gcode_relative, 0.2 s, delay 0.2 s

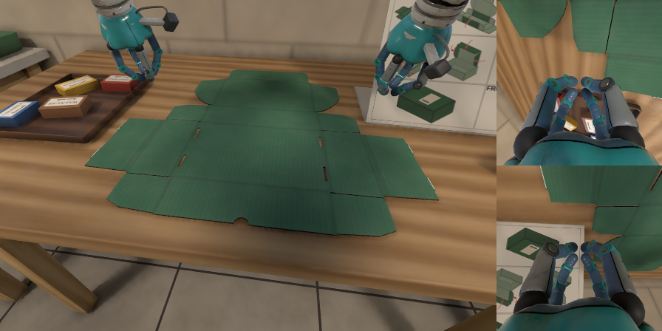R 629 -203 855, 32 0 -95, 68 70 23, 12, tips 0 -13 123, 12 0 123, 0 13 123, -12 0 123. L 636 283 855, 31 0 -95, -67 -71 -22, 12, tips 0 12 124, 12 0 123, 0 -13 123, -13 0 124. Base. Head 7 42. Camera 160 10 1048, 74 9 -67, 12 -99 0

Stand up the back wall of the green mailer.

T1 G91 G1 X-2.8 Y-1.2 Z-31.0 A0.0 B0.0 C0.0 S11.7
T2 G91 G1 X1.8 Y-0.3 Z-31.1 A0.1 B-0.5 C0.0 S11.8
